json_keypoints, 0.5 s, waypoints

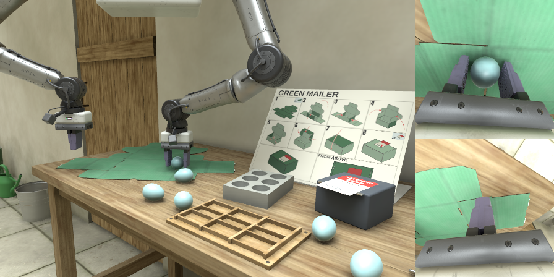R 58 -244 95, 0 0 -100, -17 -99 0, 0. L 37 72 26, 0 0 -100, -29 -96 0, 50. Base. Camera 1044 96 291, -98 7 -18, 8 100 0
{"right": {"points": [58.6, -244.1, 215.0, 60.0, -234.1, 95.0, 56.6, -253.8, 95.0]}, "left": {"points": [37.3, 71.8, 146.3, 27.3, 38.4, 26.2, 47.6, 105.8, 26.3]}, "base": [0.0, 0.0, 0.000]}

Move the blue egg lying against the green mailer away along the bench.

{"right": {"points": [57.8, -244.1, 215.1, 60.1, -234.1, 95.1, 56.6, -253.9, 95.1]}, "left": {"points": [38.0, 71.9, 155.5, 30.2, 44.8, 35.5, 46.0, 99.3, 35.5]}, "base": [0.0, 0.0, 0.001]}
